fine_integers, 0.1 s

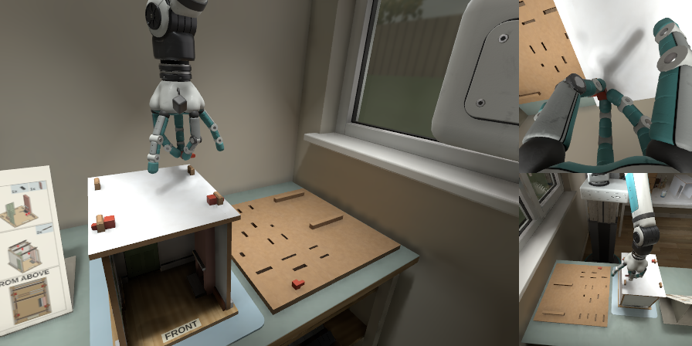R 628 277 297, 3 -2 -100, 88 47 2, 9, tips 0 -13 146, 89 -29 145, 5 8 144, -9 13 146, -89 -29 145. Base. Camera 74 374 469, 82 -43 -36, -45 -89 5
62772,27694,29747,16036,26621,-12,940,0,-1291,14575,8870,-2905,14506,495,811,14368,-932,1262,14647,-8887,-2874,14496,0,0,0

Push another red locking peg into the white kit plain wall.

64159,29202,27821,15836,26548,36,0,0,-590,14169,8863,-2901,14507,195,611,14168,-426,159,14045,-8973,-2893,14478,-2,-2,0
